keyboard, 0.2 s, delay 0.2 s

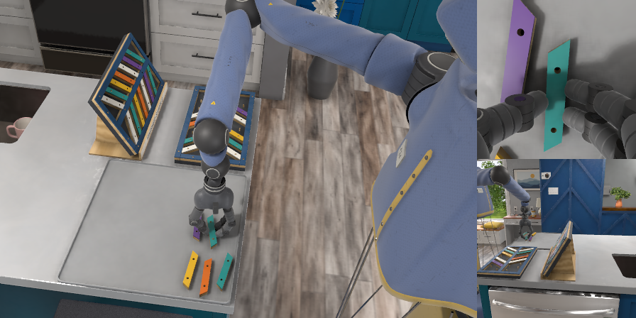R 0 1202 1002, 0 100 1, 99 0 15, 14, tips 0 -20 176, 15 17 178, -15 17 178. Base. Camera 2149, 4 67 74, 100 -6 0

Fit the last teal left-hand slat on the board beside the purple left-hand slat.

> r11 w2 x14
